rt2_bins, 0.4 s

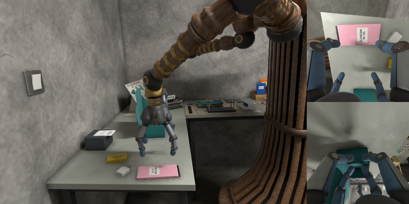R 675 -129 889, 3 47 -88, -65 68 34, 38, tips 0 -29 178, 29 0 179, 0 29 179, -29 0 179. L 629 391 885, 1 -1 -100, 65 76 0, 146, tips 0 83 179, 83 0 179, 0 -83 179, -83 0 179. Base. Camera 531 1135 1236, 13 -97 -21, -99 -12 -8

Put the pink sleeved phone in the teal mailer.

0 128 129 128 128 128 128 205 128 128 128 128 128 128 128 128 128 128 128 128 124 184 122 129 130 132 63 128 128 128 128 128 128 128 128 128 128 128 128 128 128 128
